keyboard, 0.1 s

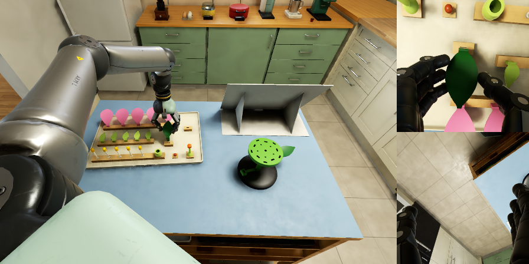R 539 235 53, 0 100 0, -83 0 55, 126, tips 0 -75 145, 23 74 147, 0 74 147, -23 74 147. L -139 631 596, 0 98 -18, -100 -1 -6, 43, tips 0 29 145, 23 -26 146, 0 -31 147, -23 -26 146. Base. Head 34 48. Camera 716, 0 74 67, 100 0 0

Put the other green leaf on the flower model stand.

L> d5 r8 s6 e4 x15
